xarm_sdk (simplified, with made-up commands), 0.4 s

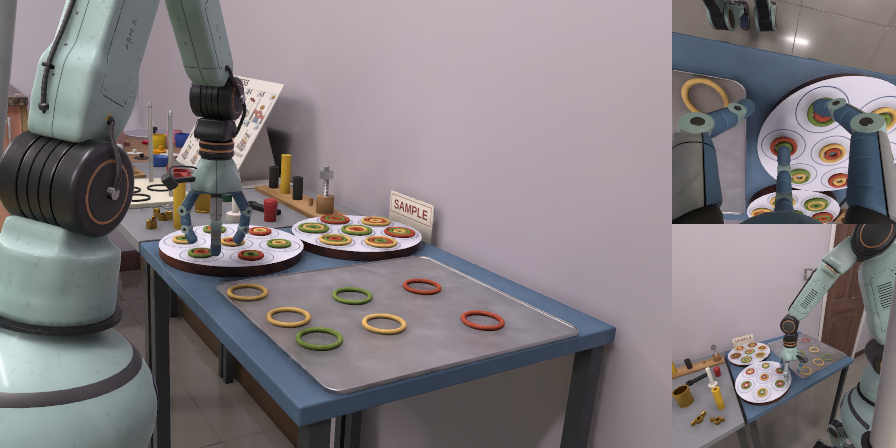R 277 183 66, 0 1 -100, 48 88 1, 75, tips 0 -46 147, 39 23 147, -39 23 146. Base. Camera -294 -832 419, 62 74 -26, 78 -63 5
arm.set_servo_cartesian([276.6, 182.9, 66.2, 179.7, -0.4, 151.4])
arm.set_gripper_position(448)
arm.move_thumb(0.0, -45.6, 146.7)
arm.move_index(39.2, 22.8, 146.8)
arm.move_middle(-39.4, 22.7, 146.5)
base.move(0.0, 0.0, 0.0)

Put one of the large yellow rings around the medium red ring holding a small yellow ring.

arm.set_servo_cartesian([271.5, 96.6, 62.4, 180.1, -0.4, 146.6])
arm.set_gripper_position(454)
arm.move_thumb(0.0, -45.8, 146.7)
arm.move_index(40.0, 23.5, 146.7)
arm.move_middle(-40.0, 23.2, 146.3)
base.move(0.0, 0.1, 0.0)
